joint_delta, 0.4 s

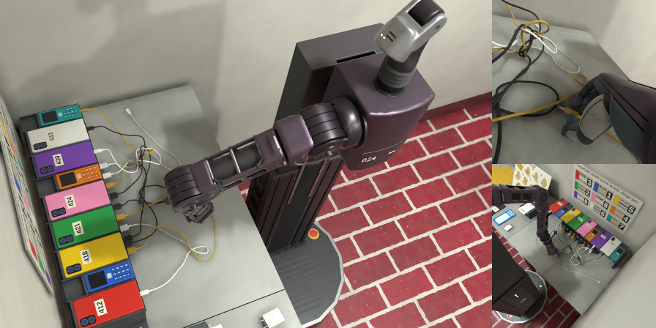R joints -13 68 -89 88 65 -34 -107, -146 -394 7, -24 -35 -91, -82 57 -1, 8, tips 14 25 90, 15 54 91, 5 36 62, -8 34 55, -18 33 50. Torso joints 839. Base. Camera 569 -668 1450, -44 30 -84, 39 91 12

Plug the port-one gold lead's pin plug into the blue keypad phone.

R502484500474518503480499t500501501i500500501m500500500r499500500l500500500 B500500500
